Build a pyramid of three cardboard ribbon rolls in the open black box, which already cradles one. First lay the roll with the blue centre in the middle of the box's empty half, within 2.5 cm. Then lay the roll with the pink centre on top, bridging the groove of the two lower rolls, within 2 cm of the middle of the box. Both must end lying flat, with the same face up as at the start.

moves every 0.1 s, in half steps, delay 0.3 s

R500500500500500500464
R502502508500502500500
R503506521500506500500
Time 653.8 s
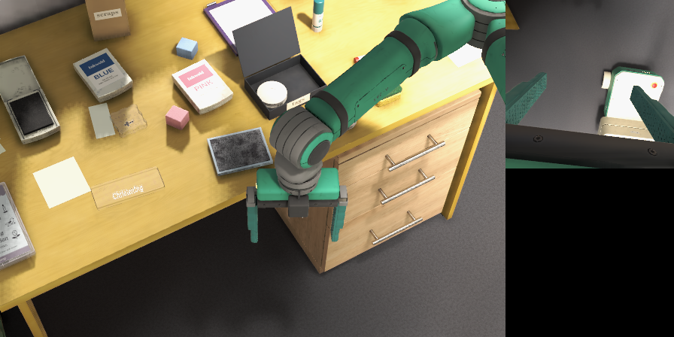C554 R514814445500600500600500501128e592734502

R506512542503510499500
R507518559504514498500
R510524577504518498500
R511528590506522499500
R513530599506524499500
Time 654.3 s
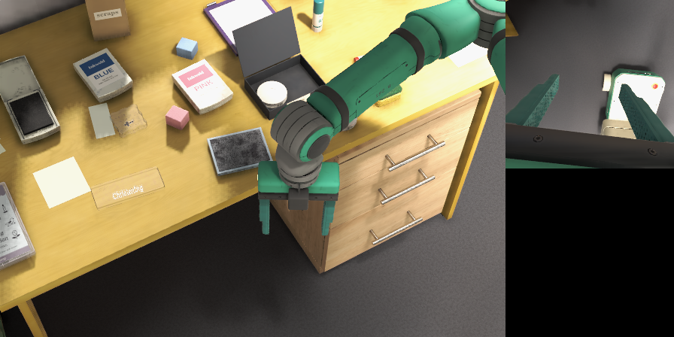C554 R515816451501600501600499495092e595735503

R513530599506524499500
R515530600507524500500
R514530597507524500500
R513530599506524499500
R513530599507526497500e519518500
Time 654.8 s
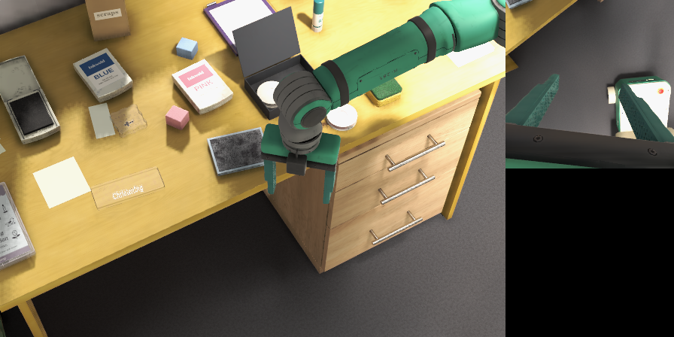C554 R518824476503600505597498475092e605737504

R514532597508524498500
R513534594506520499500
R513536594504516500500
R513538594504514500500
R511542590504512500500
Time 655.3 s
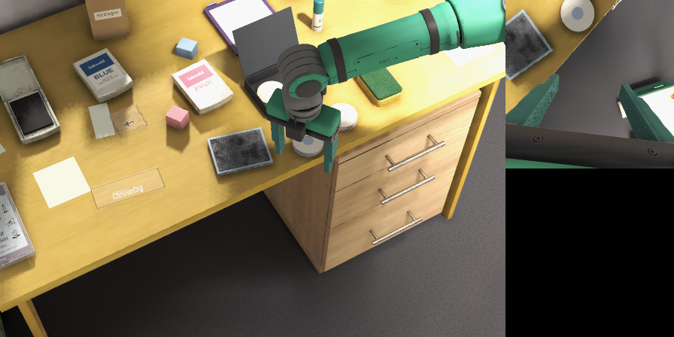C554 R522833502506599509589499454092e611741504

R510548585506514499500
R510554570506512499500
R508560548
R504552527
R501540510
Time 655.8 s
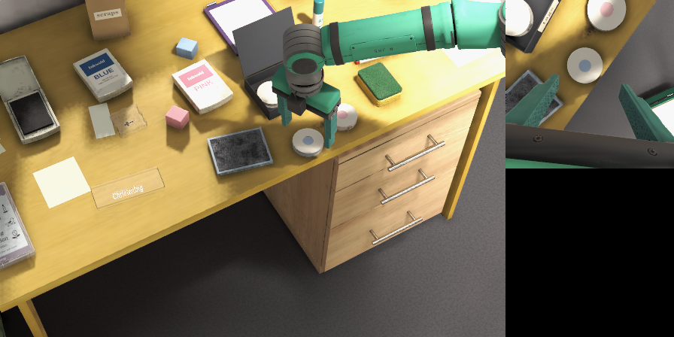C554 R525843524508599510582499443092e612746503

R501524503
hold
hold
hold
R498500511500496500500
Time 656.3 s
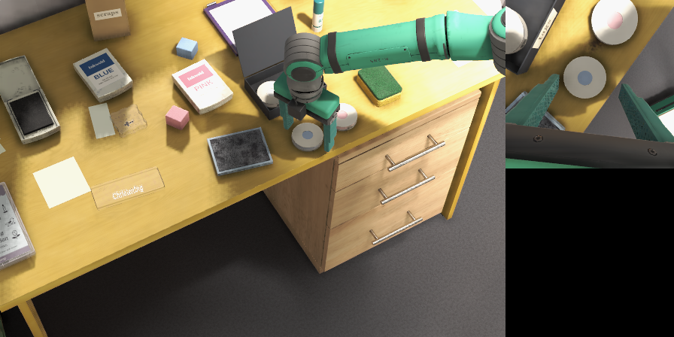C554 R526855531508599511581500441092e610753502

R498500522500490500500
R499500535500484500500
R500498540500482500500
R498500537500484500500
R498500525500488500500
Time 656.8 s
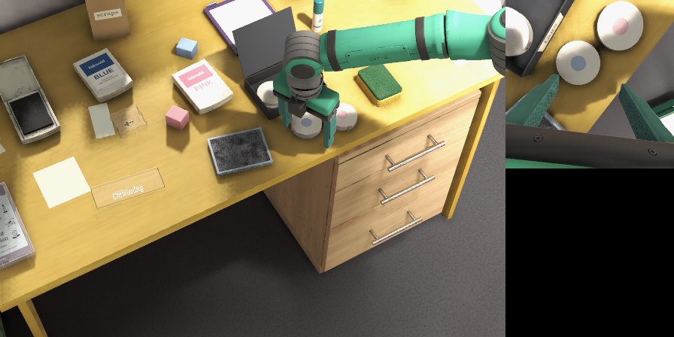C554 R526855534508599512584500445092e609753502

R499500513
hold
R500500500
hold
R500500500499498502490
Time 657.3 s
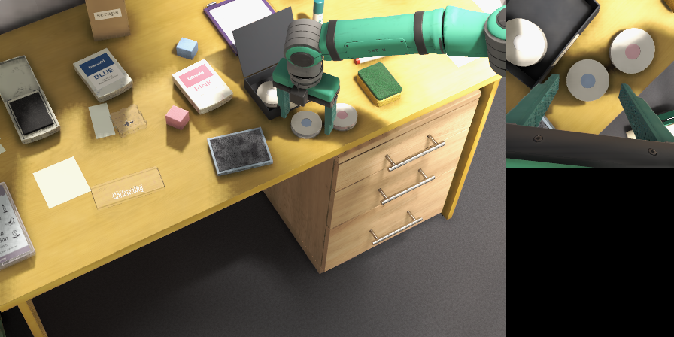C554 R526855541507599512589500455092e608753502

R500504504496496502500
R502508508493494503500
R501514510492494505500
R501516510492494505500
R500518504
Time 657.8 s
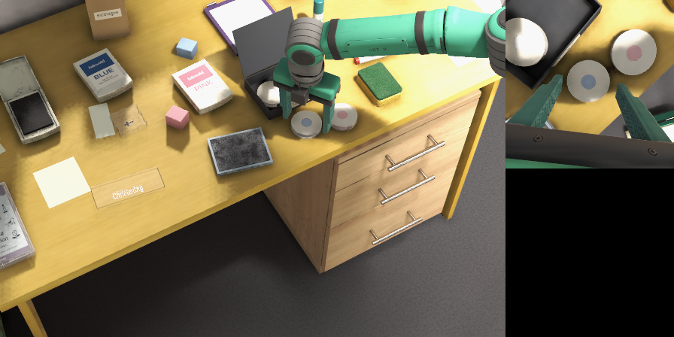C554 R526856541505599511590500456082e608753502

R500518500
R500512500
hold
hold
R500500500500500500481
